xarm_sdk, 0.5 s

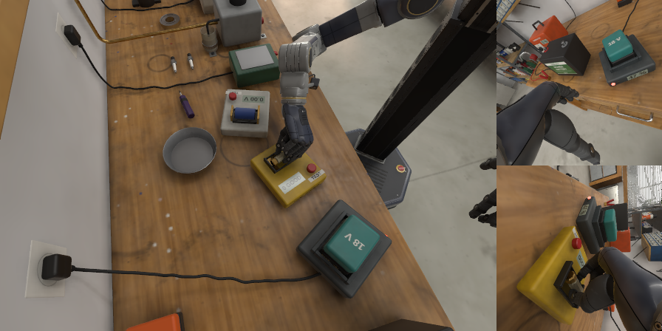R 551 -334 55, 53 -24 -82, 41 91 0, 6, tips 16 31 124, 16 60 125, 7 45 63, -10 43 56, -22 42 51. L 496 56 173, 0 0 -100, -100 0 0, 96, tips 15 12 123, 21 -106 124, 4 -106 125, -13 -107 122, -28 -104 102. Camera 873 -252 627, -39 -23 -89, -49 87 -1
right.set_servo_cartesian([550.9, -333.7, 54.5, 180.0, 35.3, 155.8])
right.set_gripper_position(52)
right.move_thumb(16.0, 31.2, 123.7)
right.move_index(15.6, 59.6, 125.0)
right.move_middle(6.9, 44.5, 63.1)
right.move_ring(-10.4, 43.2, 55.8)
right.move_little(-21.8, 41.6, 50.9)
left.set_servo_cartesian([496.3, 56.0, 172.6, 179.9, 0.1, -89.9])
left.set_gripper_position(850)
left.move_thumb(15.0, 12.0, 123.1)
left.move_index(21.1, -105.7, 124.2)
left.move_middle(4.0, -106.2, 125.3)
left.move_ring(-12.6, -106.9, 121.5)
left.move_little(-28.2, -104.4, 102.2)

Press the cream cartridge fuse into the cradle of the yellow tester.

right.set_servo_cartesian([550.4, -333.8, 48.8, 180.0, 35.3, 155.7])
right.set_gripper_position(0)
right.move_thumb(17.3, 43.0, 120.1)
right.move_index(17.2, 48.4, 121.1)
right.move_middle(6.8, 44.5, 63.0)
right.move_ring(-10.6, 43.5, 55.5)
right.move_little(-21.4, 41.6, 50.9)
left.set_servo_cartesian([496.2, 56.2, 172.6, 179.9, 0.1, -89.9])
